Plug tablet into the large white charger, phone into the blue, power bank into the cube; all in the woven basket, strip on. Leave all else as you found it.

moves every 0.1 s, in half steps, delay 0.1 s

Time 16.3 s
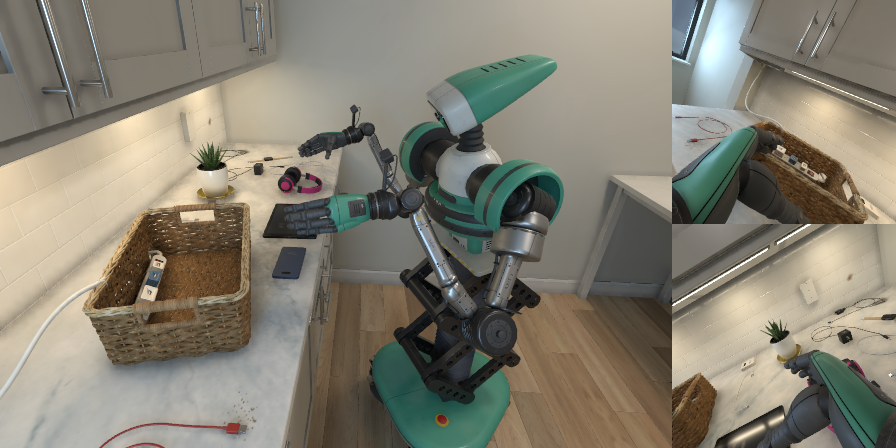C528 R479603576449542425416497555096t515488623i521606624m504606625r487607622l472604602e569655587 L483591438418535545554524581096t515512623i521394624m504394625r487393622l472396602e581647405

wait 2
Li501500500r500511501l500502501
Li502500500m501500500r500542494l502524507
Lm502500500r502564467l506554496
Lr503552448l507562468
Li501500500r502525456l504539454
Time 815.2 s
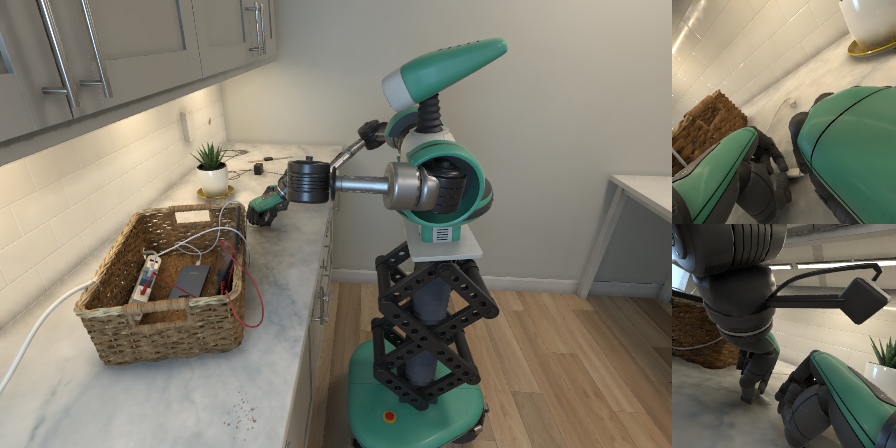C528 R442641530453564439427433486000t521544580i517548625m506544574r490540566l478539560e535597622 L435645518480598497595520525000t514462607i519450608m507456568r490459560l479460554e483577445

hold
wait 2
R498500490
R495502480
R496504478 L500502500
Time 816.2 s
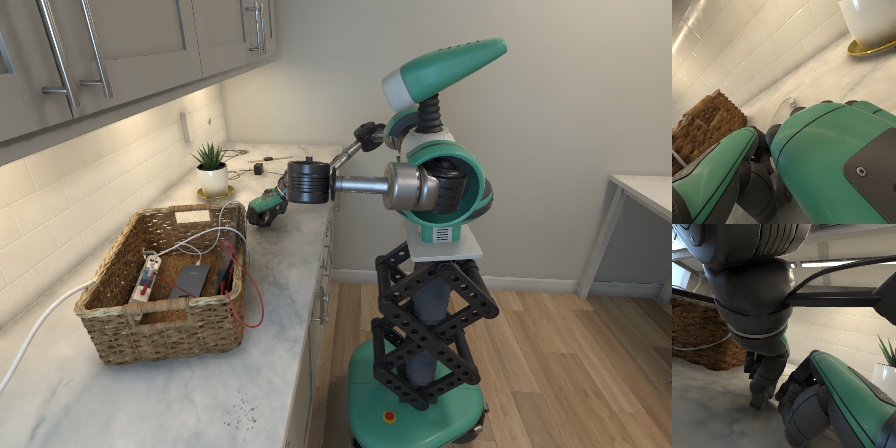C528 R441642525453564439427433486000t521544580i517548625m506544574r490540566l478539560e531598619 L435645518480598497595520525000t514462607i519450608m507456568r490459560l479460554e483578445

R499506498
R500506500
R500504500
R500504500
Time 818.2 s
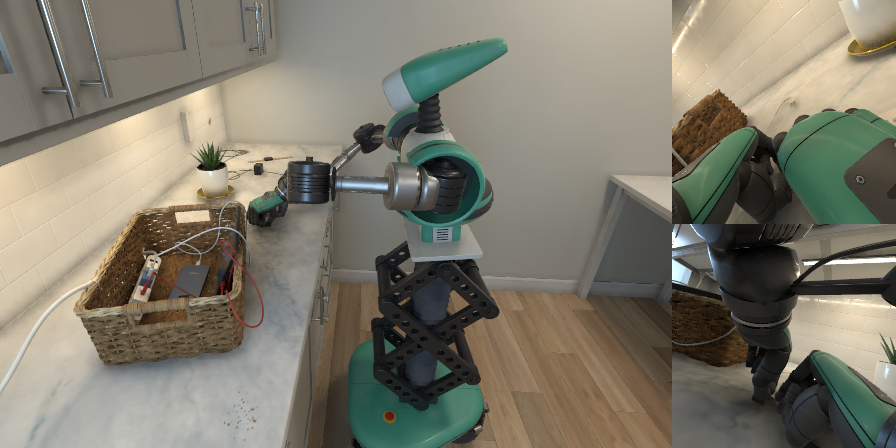C528 R441644525453565440427433485000t521544580i517548624m506544574r490540566l478539560e530599619 L436645518480598497595520525000t515462607i519449608m507456568r490459561l479460555e483578445

Lt502510501i498486500m499500505l500501504
Ri500502501 Lt501507500m500500502r500500502l500500502
Ri500499500 Lt501502499i500497500m500500502
Lt500500499r500499501
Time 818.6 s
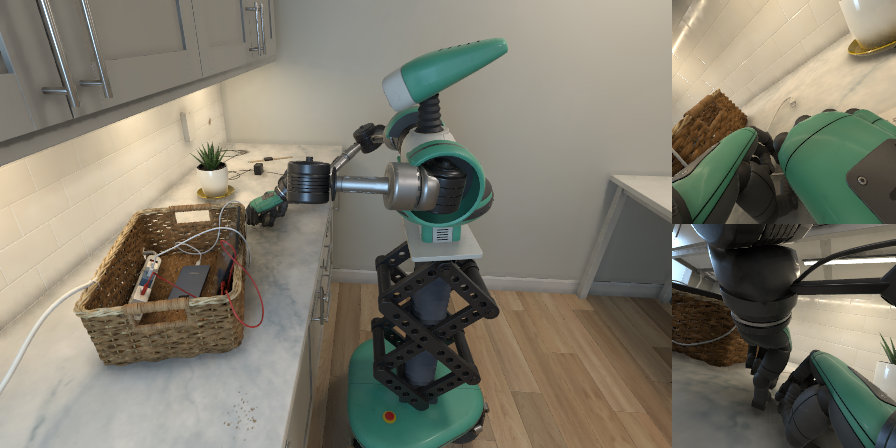C528 R441644525453565440427433485000t521544580i517549625m506544574r490540566l478539560e530599619 L436645518480598497595520525011t517472607i517435607m506456574r490461565l478461559e483578445

Lr500499501
hold
hold
R502506499
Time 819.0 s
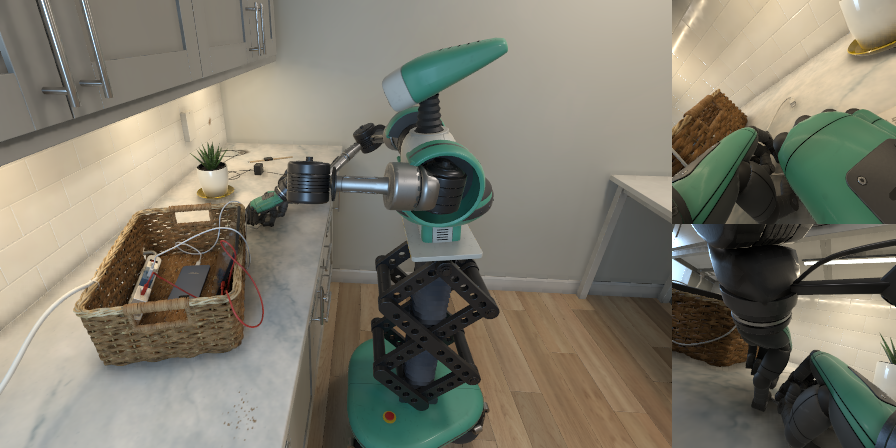C528 R441644525453565440427433485000t521544580i517548625m506544574r490540566l478539560e530599619 L436645518480598497595520525011t517471606i518434608m506456574r490459566l478461559e483578445

hold
L500498500
hold
R499508498
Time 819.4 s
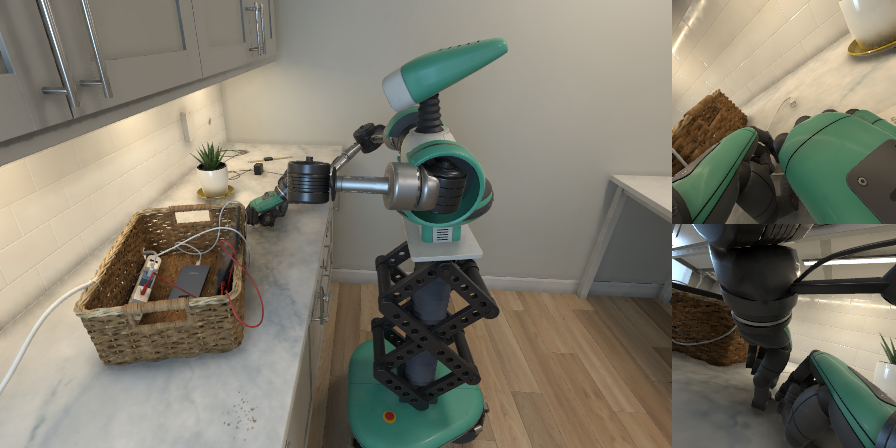C528 R441644525453565440427433485000t521544580i517548625m506544574r490540566l478539559e530599619 L436645518480598497595520525011t517471606i518434608m506456574r490459566l478461559e483578445

hold
hold
hold
hold
R502506499
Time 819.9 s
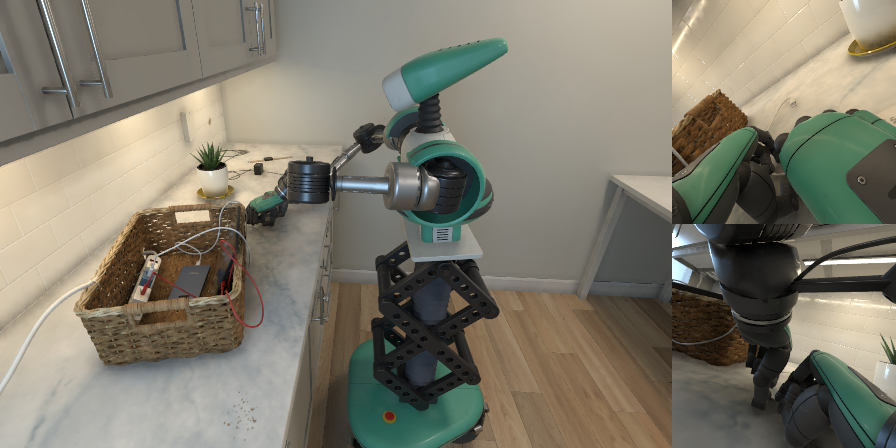C528 R441644525453565440427433485000t521544580i517548624m506544574r490540566l478539559e530599619 L436645518480598497595520525011t517471606i518434608m506456574r490459566l478461559e483577445

L498500501
hold
Rl499499501
hold
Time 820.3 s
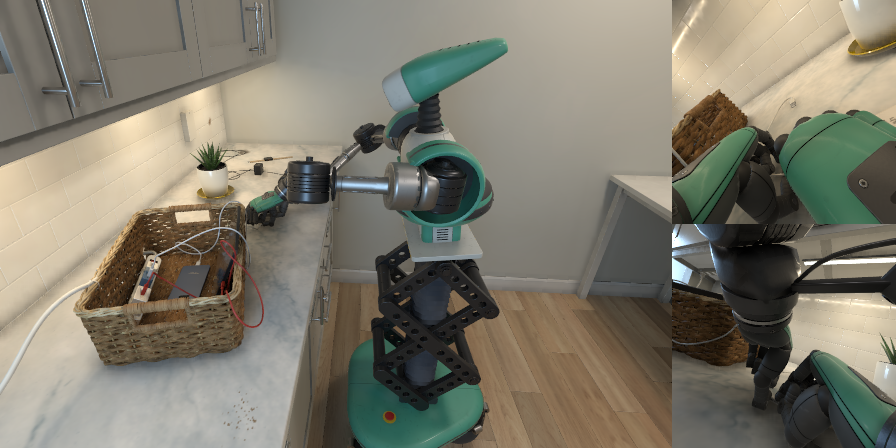C528 R441644525453565440427433485000t521544580i517548624m506544574r490540566l478539559e530599619 L435645518480598497595520525011t517471606i518434608m506456574r490459566l478461559e483578445

hold
hold
L498496501
L497494499
L499494498501510497500e500490487
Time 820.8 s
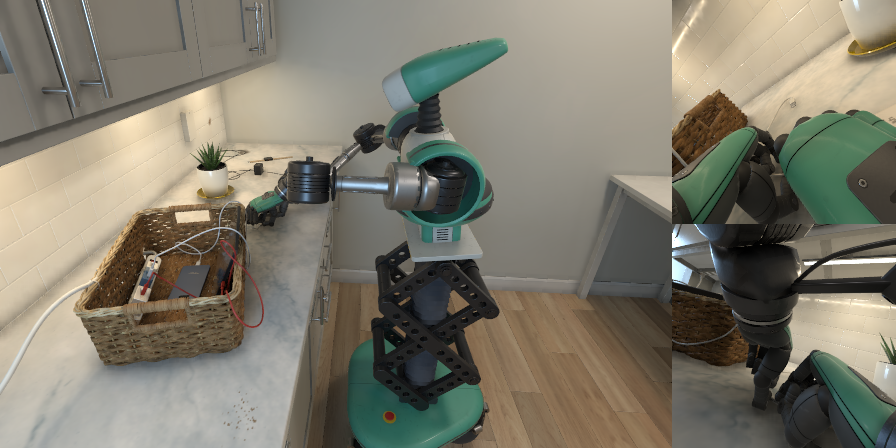C528 R441644525453565440427433485000t521544580i517548624m506544574r490540566l478538560e530599619 L435645518480598497595520525011t517471606i518434608m506456574r490459566l478461559e483577445

L499498498501520493500
L500500500503524492500
L498500501503524492500
L498500501503524492500
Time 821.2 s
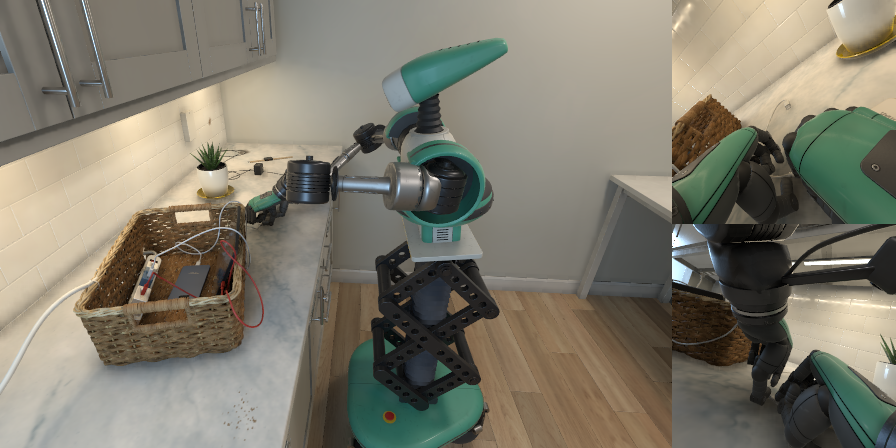C528 R441644525453565440427433485000t521544580i517548624m506544574r490540566l478538560e530599619 L435644518483599500598517514011t517471606i518434608m506456574r490459566l478461559e484576441

L498502501504524494500
L499502498504524494500e503494474
L500504500501524493500
L498504501501522493500
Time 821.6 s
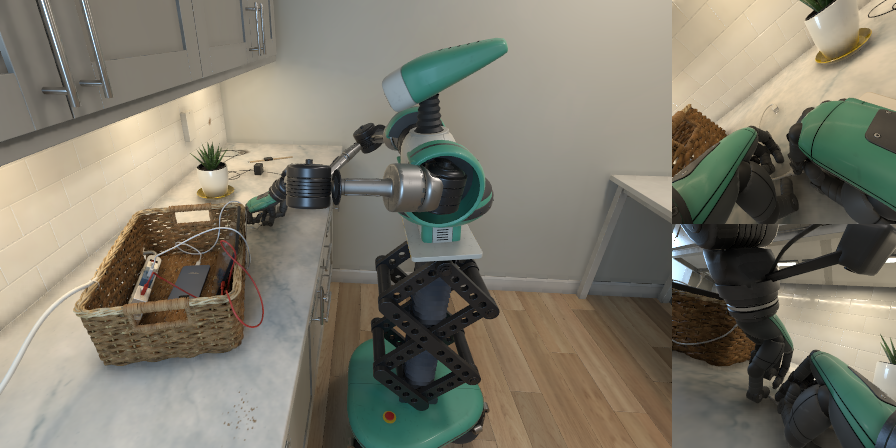C528 R441644525453565440427433485000t521544580i517548624m506544574r490540566l478538560e530599619 L435645518489599505599512497011t517471606i518434608m506456574r490459566l478461559e484575435

L498504501504520494500
L499504503504520494500
L499504503502518495500
Rl499500500 L498506501500512496500
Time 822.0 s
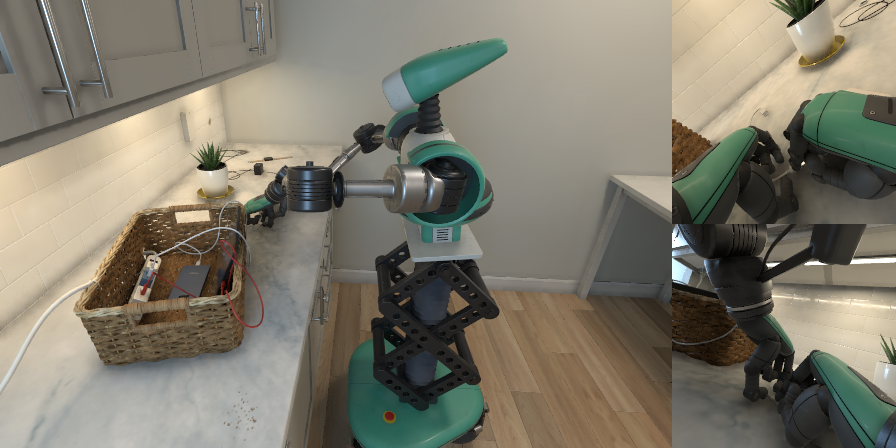C528 R441644525453565440427433485000t521544580i517548624m506544574r490540566l478538560e530599619 L436646519495600508598507480011t517471606i518434608m506456574r490459566l478461559e485576430

L500506500
Rl498499500 L500506500
hold
hold
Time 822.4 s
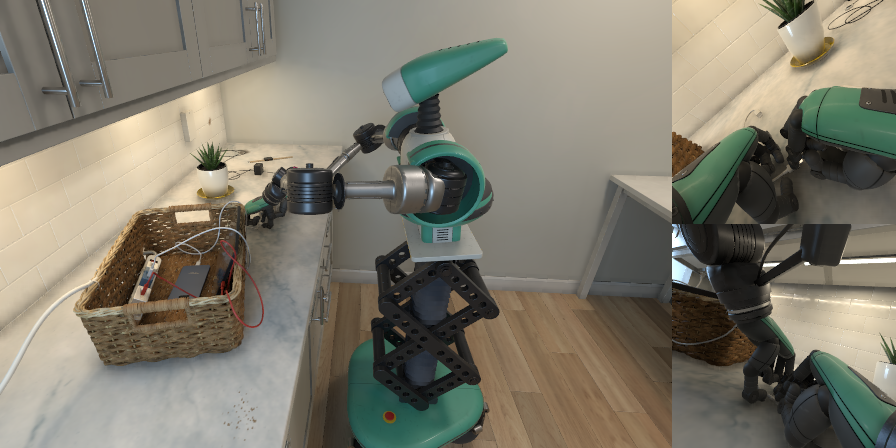C528 R441644525453565440427433485000t521544580i517548624m506544574r490540566l477539559e530599619 L436647519496600508597505476011t517471606i518434608m506456574r490459566l478461559e485576430

hold
L498506501
L498512501
hold
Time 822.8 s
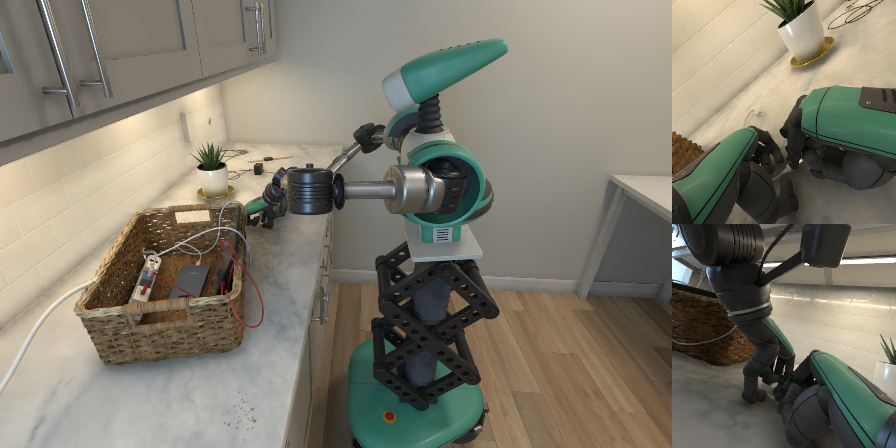C528 R441644525453565440427433485000t521544580i517548624m506544574r490540566l476538559e530599619 L436647519496600508597505476011t517471606i518434608m506456574r490459566l478461559e485576430

L497512499
Lt501500502
Rl499499501
Lt501501503
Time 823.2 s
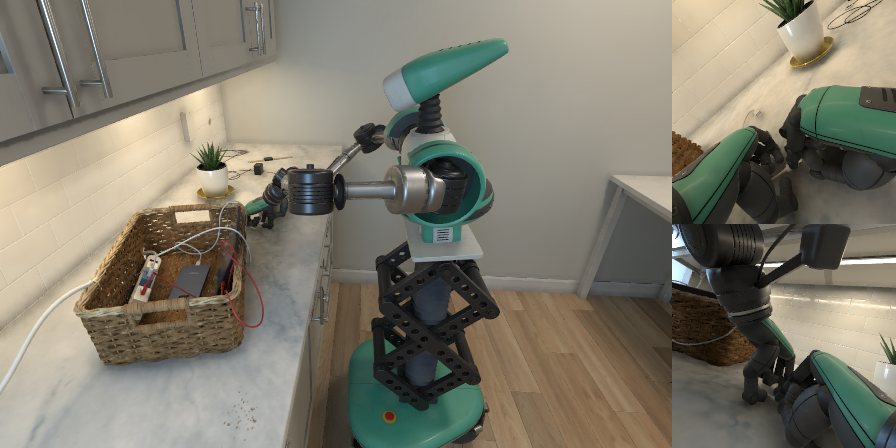C528 R441644525453565440427433485000t521544580i517548624m506544574r490540566l476538560e530599619 L436647519496600508597505476010t517471605i518434608m506456574r490459566l478461559e485577430

R497506499 L496506500
L496502500
hold
Lt501500502
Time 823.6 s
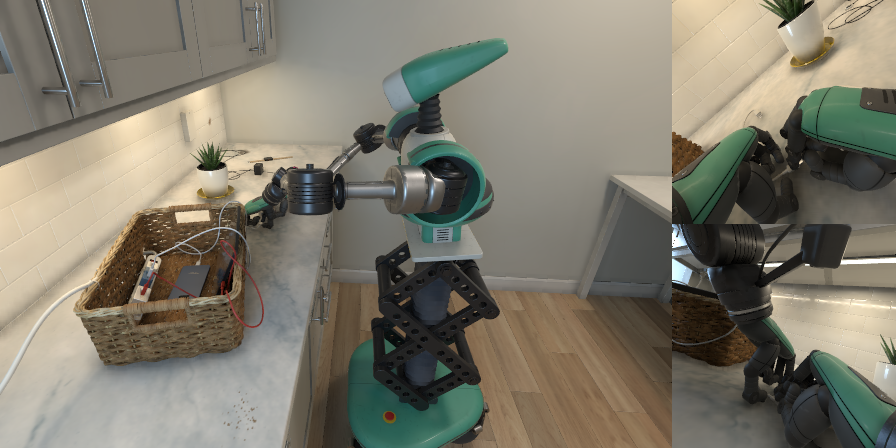C528 R441644525453565440427433485000t521544580i517548624m506544574r490540566l476538560e530599619 L435646519497600508597505476011t517472607i518434608m506456574r490459566l478461559e485577430

hold
hold
Lt500495499i500505500
Rl499500500
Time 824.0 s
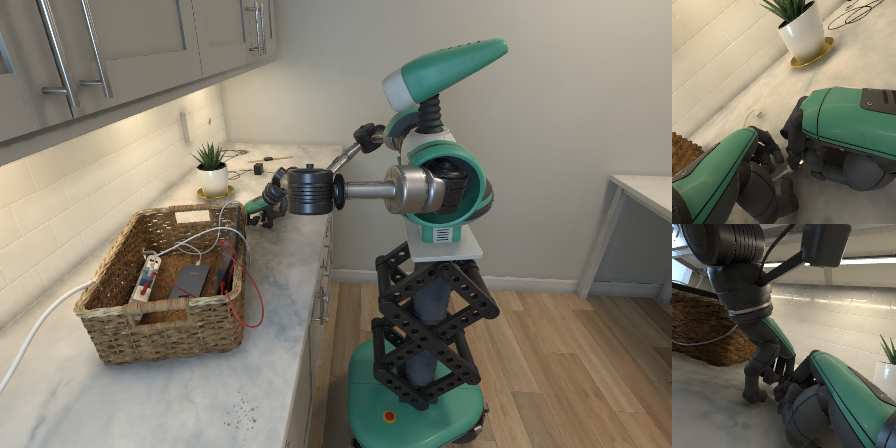C528 R441644525453565440427433485000t521544580i517548624m506544574r490540566l476538560e530599619 L435646519496600508597505476011t518471607i518435608m506456574r490459566l478461559e485577430

Li500505500
Li501505500
Li501505500
Lt500498500i501505500
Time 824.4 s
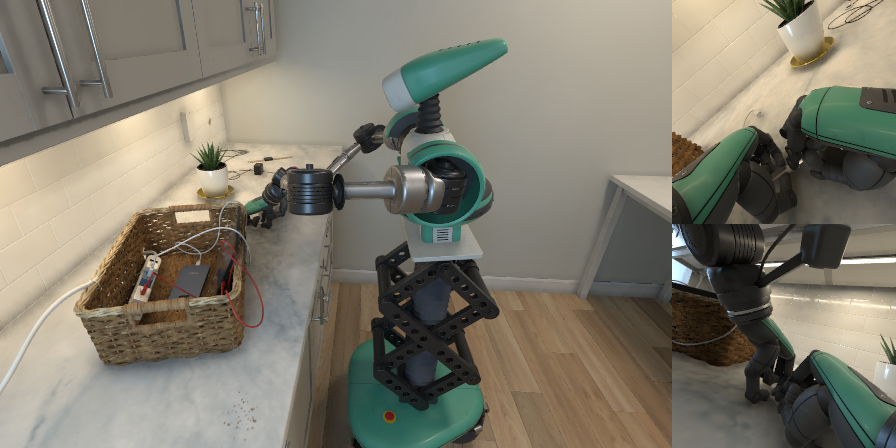C528 R441644525453565440427433485000t521544580i517548624m506544574r490540566l476538560e530599619 L435647519496600508597505476002t518467606i519442608m506456574r490459566l478461559e485577430

Lt500497500i500505500
Rl500499500 Li500505500
Lt500497501i500505500
Lt500497500
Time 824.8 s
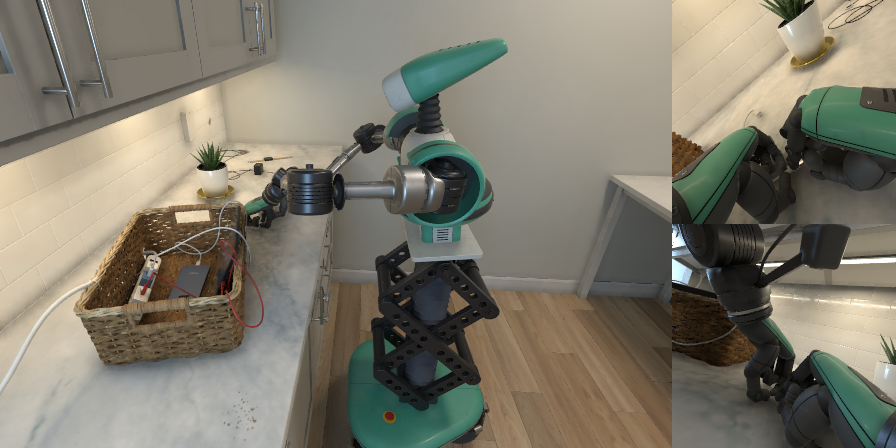C528 R441644525453565440427433485000t521544580i517548624m506544574r490540566l476538560e530599619 L435647519496600508597505476000t518464606i519447608m506456574r490459566l478461559e485577430

Lt500497500
Lt500499499i500503498m500500499
L500504500t500496498i501505497m500500497r500500498l501500499
Lr500500497l501500497
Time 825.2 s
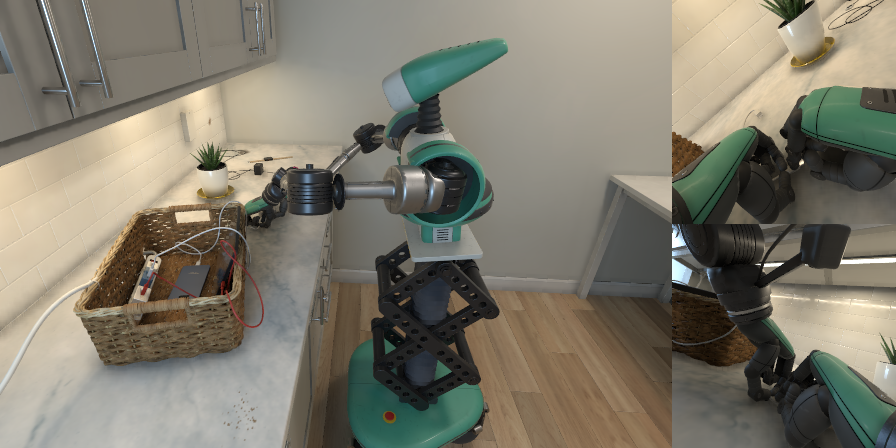C528 R441644525453565440427433485000t521544580i517548624m506544574r490540566l477538560e530599619 L435647519496600508597505476000t518463606i519448608m506456574r490459566l478461559e485577430

Lm500500497
Lm500500497r500500497
Rl499500500 Lm500500497l500499498
hold
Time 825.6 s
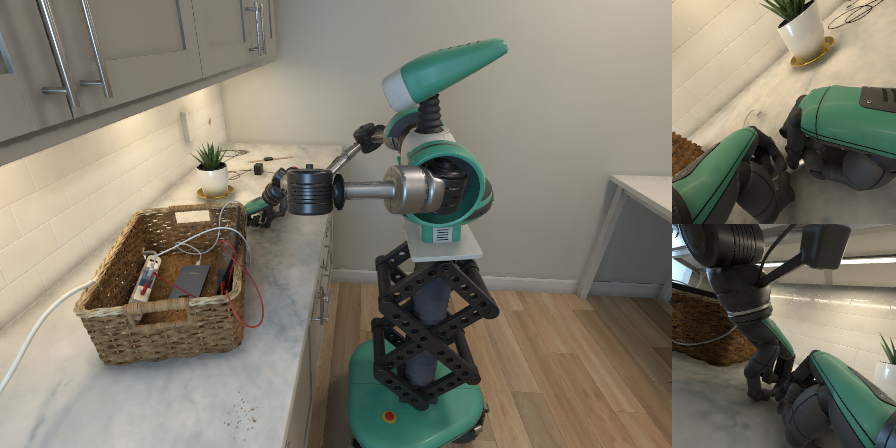C528 R441644525453565440427433485000t521544580i517548624m506544574r490540566l477538560e530599619 L435647519496600508597505476000t518463606i519449608m506456570r491460562l479461556e485577430

Lm500500498r499499498
R502502499
R502496499
R500490500
R500484500
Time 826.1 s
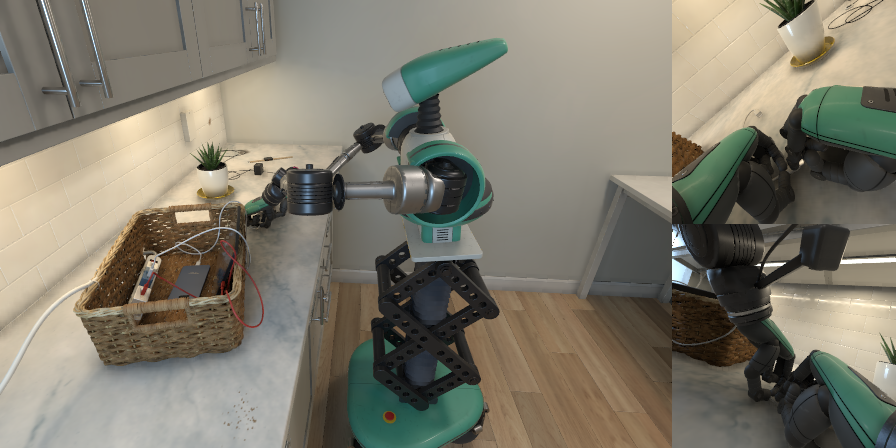C528 R441644525453565440427434485000t521544580i517548624m506544574r490540566l476538560e530599619 L435647519496600508597505476000t517463606i519449608m506456568r490459560l479460555e485577430

R502478504l501500500
R502474510l502501500
R505466520 L500500500
R509456529 L498496501
